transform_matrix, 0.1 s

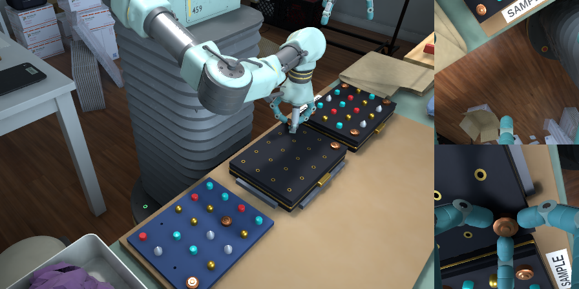R 395 39 65, 0 0 -100, -61 79 0, 28, tips 0 -23 132, 19 9 131, -19 9 132. L 343 296 304, 0 0 -100, 0 -100 0, 142, tips 0 82 147, 71 -41 147, -71 -41 147. Base. Camera 796 -679 661, -53 55 -64, 72 70 1
right matrix: -0.795 -0.607 0.001 0.395 -0.607 0.795 -0.003 0.039 0.001 -0.003 -1.000 0.065; gripper: 0.028; thumb: 0.000 -0.023 0.132; index: 0.019 0.009 0.131; middle: -0.019 0.009 0.132
left matrix: 1.000 0.000 -0.002 0.343 0.000 -1.000 -0.002 0.296 -0.002 0.002 -1.000 0.304; gripper: 0.142; thumb: 0.000 0.082 0.147; index: 0.071 -0.041 0.147; middle: -0.071 -0.041 0.147
base: 0.000 0.000 0.000

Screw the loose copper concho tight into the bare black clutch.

right matrix: -0.269 -0.963 -0.006 0.395 -0.963 0.269 0.001 0.038 0.001 0.006 -1.000 0.065; gripper: 0.030; thumb: 0.000 -0.024 0.131; index: 0.020 0.010 0.132; middle: -0.021 0.011 0.133
left matrix: 1.000 0.000 -0.001 0.343 0.000 -1.000 -0.001 0.296 -0.001 0.001 -1.000 0.304
